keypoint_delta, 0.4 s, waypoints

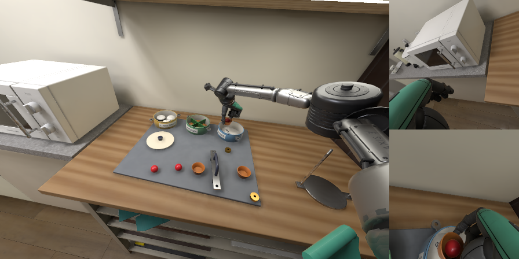R 191 372 603, 0 100 0, 74 0 67, 26, tips 14 19 124, 15 77 125, 7 44 66, -10 41 59, -22 41 54. L -437 147 116, 0 100 0, 52 0 -85, 96, tips 15 12 123, 21 -106 124, 4 -106 125, -13 -107 122, -28 -104 102. Base. Camera 460, 3 59 81, 100 -5 0

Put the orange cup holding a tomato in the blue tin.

R500536501511501511490501490t500506499i501494499m500500500r500500501l501499501 L500500500500500500501500500 B500500500
